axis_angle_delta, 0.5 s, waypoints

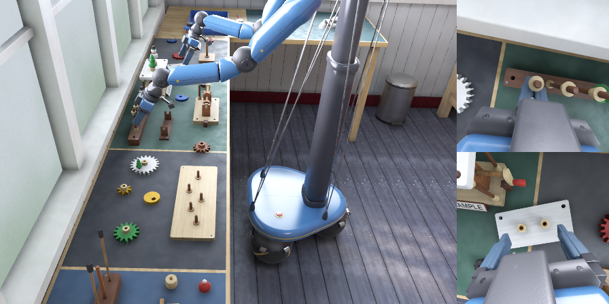R 605 -348 905, 42 13 -90, 29 -96 0, 94. L 738 261 897, 50 1 -86, 1 -100 -1, 8. Base. Camera 398 1642 1774, -2 -80 -59, -100 0 3

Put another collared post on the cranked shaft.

left position: -3.0 -0.2 4.8; rotation: -0.07 0.24 -0.97 2.9; gripper: 0.0
base: 0.0 0.0 0.0
